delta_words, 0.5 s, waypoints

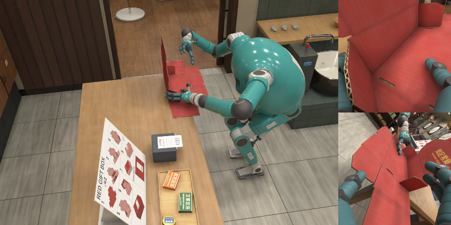R 74 1151 1875, -1 21 -98, -54 -83 -17, 99, tips 0 -58 146, 12 58 146, -12 57 146. L -12 1191 1558, -68 24 70, 74 24 63, 105, tips 0 62 146, 12 -61 146, -12 -61 147. Base. Camera 1218, -3 65 76, 100 4 0

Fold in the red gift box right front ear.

R right 10 down 37 near 31 tipnear 2 ccw 2 tipleft 7 close 1t500500499i500500500m500500500 L down 6 near 1 tipnear 1 open 1t500502500i500502500 B501500500
